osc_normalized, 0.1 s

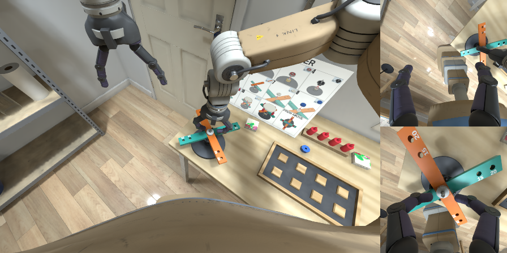R 369 -102 109, 2 -1 -100, -29 -96 0, 40, tips 0 -28 130, 0 28 131. L 393 119 338, 0 0 -100, 0 -100 0, 126, tips 0 75 146, 0 -74 147. Base. Camera 90 -4 587, 54 -3 -84, -6 -100 0

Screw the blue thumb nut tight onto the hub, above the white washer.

[0.000, 0.000, 0.012, 0.000, 0.000, 0.000, 0.37, 0.000, 0.000, 0.000, 0.000, 0.000, 0.000, 0.000, 0.000, 0.000, 0.000, 0.000, 0.000, -1.00, 0.000, 0.000, 0.000, 0.000, 0.000, 0.000, 0.000, 0.000, 0.000]
